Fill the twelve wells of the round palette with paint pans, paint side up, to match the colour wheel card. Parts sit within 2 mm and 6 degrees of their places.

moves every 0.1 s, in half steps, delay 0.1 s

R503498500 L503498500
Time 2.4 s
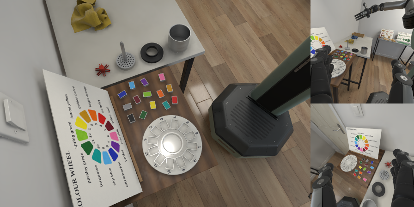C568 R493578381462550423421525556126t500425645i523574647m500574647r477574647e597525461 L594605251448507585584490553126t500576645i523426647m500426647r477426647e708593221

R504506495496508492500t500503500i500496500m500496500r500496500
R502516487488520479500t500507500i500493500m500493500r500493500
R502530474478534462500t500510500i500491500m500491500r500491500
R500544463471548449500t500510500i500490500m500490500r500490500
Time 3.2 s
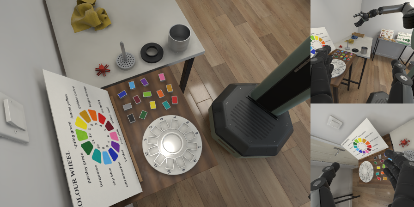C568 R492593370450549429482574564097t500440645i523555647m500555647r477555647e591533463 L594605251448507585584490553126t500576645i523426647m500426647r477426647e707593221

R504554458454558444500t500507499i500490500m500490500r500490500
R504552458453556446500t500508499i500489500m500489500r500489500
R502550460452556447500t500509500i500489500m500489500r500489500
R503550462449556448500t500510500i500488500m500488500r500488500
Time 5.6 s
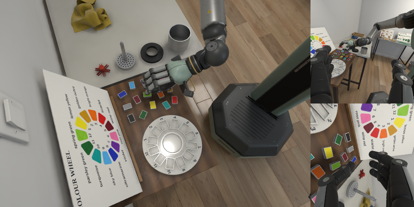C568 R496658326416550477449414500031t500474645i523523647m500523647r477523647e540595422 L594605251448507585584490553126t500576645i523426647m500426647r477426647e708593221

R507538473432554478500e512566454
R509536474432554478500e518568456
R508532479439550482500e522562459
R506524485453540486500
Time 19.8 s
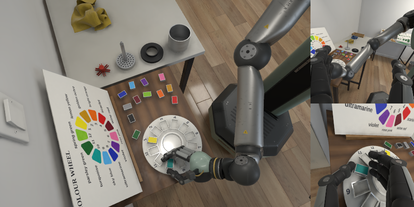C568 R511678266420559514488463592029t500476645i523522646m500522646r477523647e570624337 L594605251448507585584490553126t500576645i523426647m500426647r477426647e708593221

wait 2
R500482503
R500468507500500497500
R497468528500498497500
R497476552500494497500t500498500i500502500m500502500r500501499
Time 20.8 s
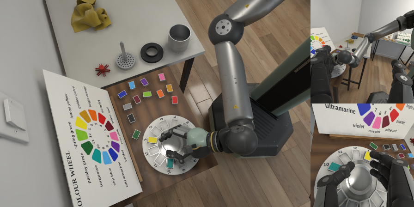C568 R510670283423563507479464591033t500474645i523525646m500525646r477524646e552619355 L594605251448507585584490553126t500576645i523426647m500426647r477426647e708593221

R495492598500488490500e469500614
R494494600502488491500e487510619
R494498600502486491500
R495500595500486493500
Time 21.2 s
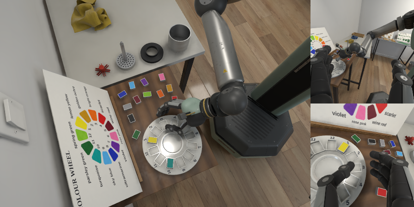C568 R509668304427568499467466588033t500474645i523525646m500525646r477524646e543617382 L594605251448507585584490553126t500576645i523426647m500426647r477426647e708593221

R496502586500488493500e544540602
R498502578502490494500e564554592
R496504569501490496500e585566570
R494504565501492496500e610578553
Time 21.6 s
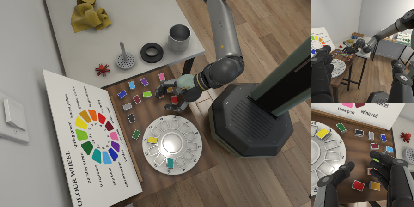C568 R508669323432573493457467584033t500474645i523525646m500525646r477524646e553626405 L594605251448507585584490553126t500576645i523426647m500426647r477426647e708593221

R495506564501492496500e630582536
R494506565501492498500e651580517
R492510568501492498500e666574490
R491510570501494496500e664558469
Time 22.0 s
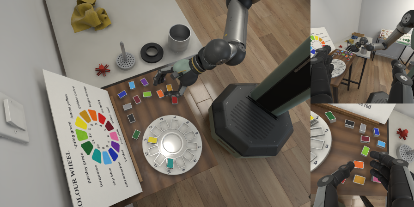C568 R507670337435575489450469581033t500474645i523525646m500525646r477525646e581644413 L594605251448507585584490553126t500576645i523426647m500426647r477426647e708593221

R493512567501494496500e640538451
R493512560501494498500e610524434
R496512542501496498500
R499506519
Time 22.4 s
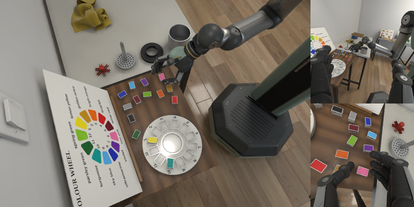C568 R506674350438578486445470578033t500474645i523525646m500525646r477525646e613653402 L594605251448507585584490553126t500576645i523426647m500426647r477426647e708593221

R498500506
hold
hold
hold
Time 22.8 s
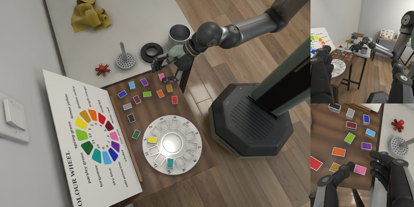C568 R506674352439578486445470577033t500474645i523525646m500525646r477525646e617654399 L594605251448507585584490553126t500576645i523426647m500426647r477426647e708593221

hold
R501500498
hold
hold
hold
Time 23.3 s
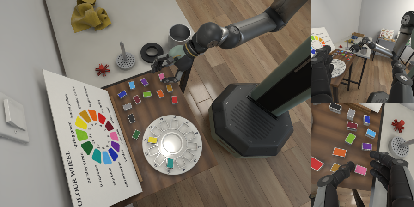C568 R506674351438578486444470577033t500474645i523525646m500525646r477525646e617654399 L594605251448507585584490553126t500576645i523426647m500426647r477426647e708593221

R502512507499500502500
R503524510500500503500
R504528508
R502526504t500502500i500499500m500499500r500499500
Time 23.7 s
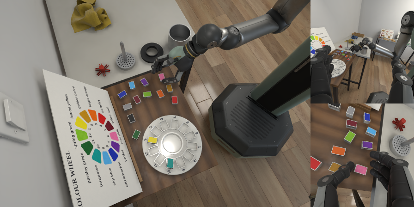C568 R506677352438577486445469577033t500474645i523525646m500525646r477525646e620654398 L594605251448507585584490553126t500576645i523426647m500426647r477426647e708593221

R500518503t500505500i500495500m500495500r500496500
R499508502
R499502502t500505500i500495500m500495500r500496500
R502500501t500501500i500499500m500499500r500499500
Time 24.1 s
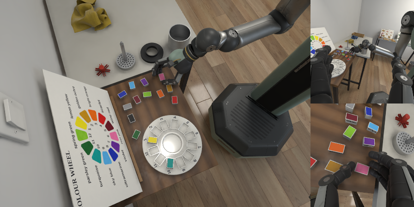C568 R506681352438577487445469577026t500477645i523521646m500521646r477522646e622654397 L594605251448507585584490553126t500576645i523426647m500426647r477426647e708593221

Rt500503499i500499500m500499500r500499500
hold
Rt500503499i500499500m500499500r500498500
Re485496531
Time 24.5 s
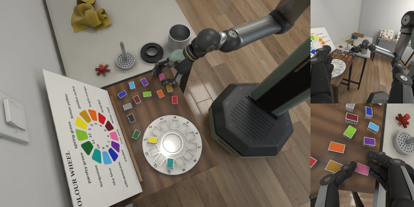C568 R506682352438577487445469577022t500479645i523520646m500520646r477521647e622654397 L594605251448507585584490553126t500576645i523426647m500426647r477426647e708593221

Re469492562
Rr500497499e461488573
Re460484568
R502500501e459480562
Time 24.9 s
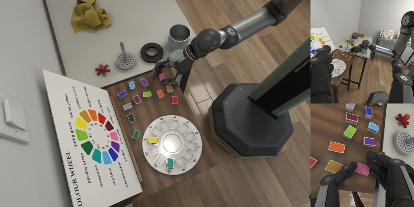C568 R506681352437577487445468577021t500480644i523519646m500519646r477521647e616652408 L594605251448507585584490553126t500576645i523426647m500426647r477426647e708593221

Re457478558
R503502502e455476554
Re455474548
Re452470545
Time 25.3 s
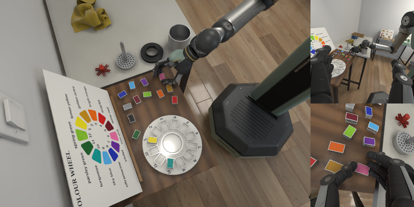C568 R506681352437577487445468577021t500480644i523519646m500519646r477521646e606647422 L594605251448507585584490553126t500576645i523426647m500426647r477426647e708593221

R502500501e449466542
Re447464538
R502496501e452468529
R502482501e482494504
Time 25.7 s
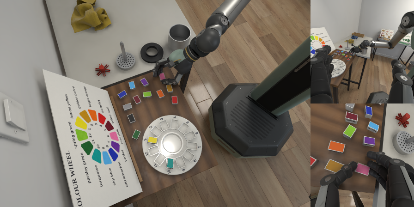C568 R506681352437576487445468577021t500480644i523519646m500519646r477521647e595639433 L594605251448507585584490553126t500576645i523426647m500426647r477426647e708593221

R504468498498496499500e514520478
R508468489498490499500e526528467
R512476477500480500500
R516482465500472500500
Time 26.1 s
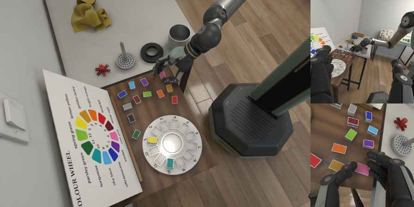C568 R507676351438577484442469576021t500480644i523519646m500519646r477521647e595640431 L594605251448507585584490553126t500576645i523426647m500426647r477426647e708593221

R520484460500466500500e503522462
R522484457500462500500e487512471
R521488458500462500500e480508473
R522490457498464499500e472504477
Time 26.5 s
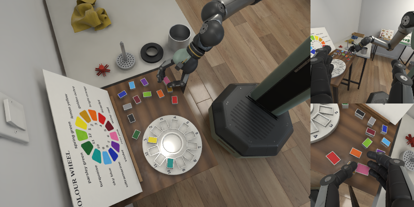C568 R511673342444577470426469559021t500480644i523519646m500519646r477521647e597644424 L594605251448507585584490553126t500576645i523426647m500426647r477426647e708593221

R522490457498464499500e463498483
R522490454500462500500e459494485
R520490455500462500500
R519492457498462499500
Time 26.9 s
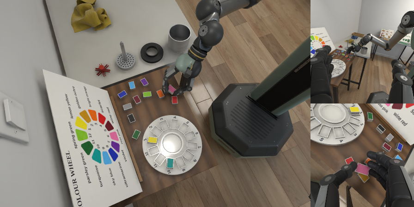C568 R515671332455577455412469536021t500480644i523519646m500519646r477521647e590644421 L594605251448507585584490553126t500576645i523426647m500426647r477426647e708593221

R521494458498464499500
R519494457500464500500e453482490
R520494455500464500500e441472499
R519496457498462499500e443474493
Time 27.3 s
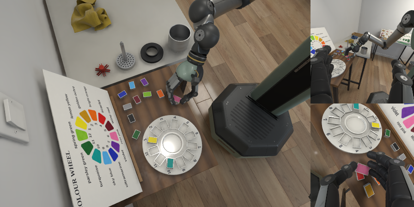C568 R520670321469577444405470511021t500480644i523519646m500519646r477521647e581642418 L594605251448507585584490553126t500576645i523426647m500426647r477426647e708593221

R521498458498462499500e443472490
R521498458500462500500e442470487
R519498457500462500500e442466485
R519500457498464499500e447468478
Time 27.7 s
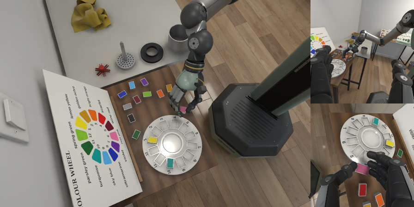C568 R524670311487576437406470483021t500480644i523519646m500519646r477521647e569635417 L594605251448507585584490553126t500576645i523426647m500426647r477426647e708593221

R518502459500464500500e449470472
R518504459500464500500e449470465
R518504459500464500500e452470460
R518506459498464499500e455472452
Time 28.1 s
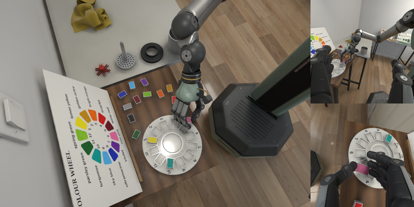C568 R529670301505576435414470458021t500480644i523519646m500519646r477521647e557628411 L594605251448507585584490553126t500576645i523426647m500426647r477426647e708593221

R517508460498464499500e461474449
R512508469500472500500e470480456
R511506478499480502500e480484466
hold
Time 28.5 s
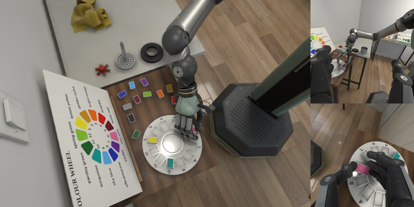C568 R532672292521576438427470438021t500480644i523519646m500519646r477521647e549623402 L594605251448507585584490553126t500576645i523426647m500426647r477426647e708593221

R503498500500498500500
hold
hold
R497508500500502500500
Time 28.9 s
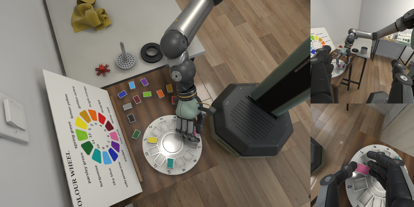C568 R533673291524576439430470435021t500480644i523519646m500519646r477521647e548621400 L594605251448507585584490553126t500576645i523426647m500426647r477426647e708593221

R496516499
R497516500502502501500
R499512502t500501500
R502508501r500499500
